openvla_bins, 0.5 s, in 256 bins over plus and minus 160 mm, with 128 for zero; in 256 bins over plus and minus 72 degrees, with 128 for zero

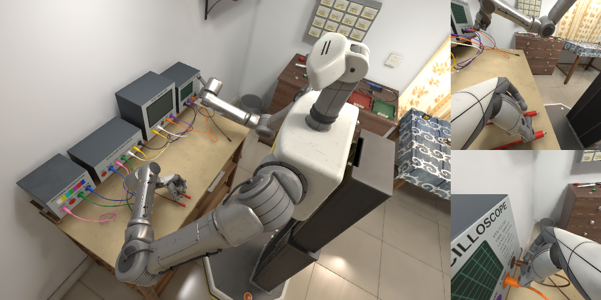R -155 -315 1379, -67 33 66, 47 -50 73, 0, tips 18 40 122, 19 62 124, 7 49 69, -11 47 61. L -193 202 1061, 45 77 45, -35 62 -70, 6, tips 17 -35 122, 18 -67 123, 7 -47 80, -11 -43 71. Base. Camera 1744, 13 -64 -76

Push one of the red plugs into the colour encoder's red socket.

126 127 128 128 128 128 0 128 128 128 128 128 128 128 128 128 128 128 128 128 128 128 128 128 128 14 128 128 128 128 128 128 128 128 128 128 128 128 128 128 128
